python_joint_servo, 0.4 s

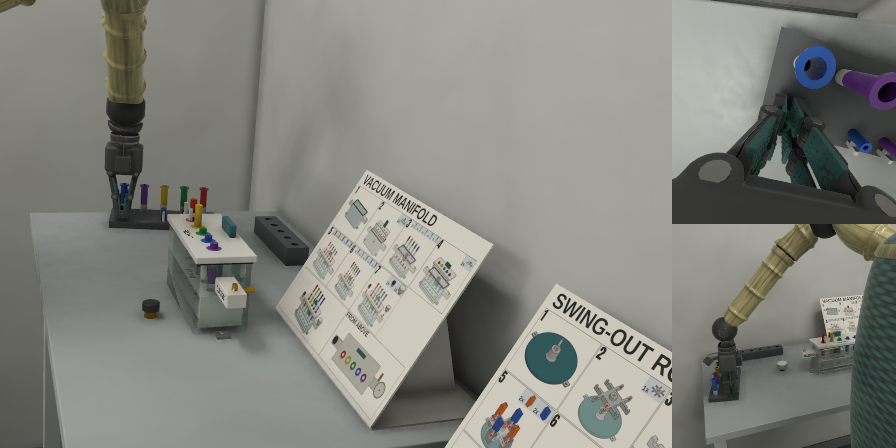R joints 119 -16 40 90 -44 -41 -1, 650 250 41, 0 0 -100, 94 -33 0, 7. Torso joints 700. Camera 124 -1520 576, 51 82 -28, 86 -50 10
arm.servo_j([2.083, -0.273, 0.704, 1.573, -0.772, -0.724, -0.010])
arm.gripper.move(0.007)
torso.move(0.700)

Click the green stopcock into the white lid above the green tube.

arm.servo_j([2.095, -0.267, 0.711, 1.578, -0.766, -0.732, -0.013])
arm.gripper.move(0.000)
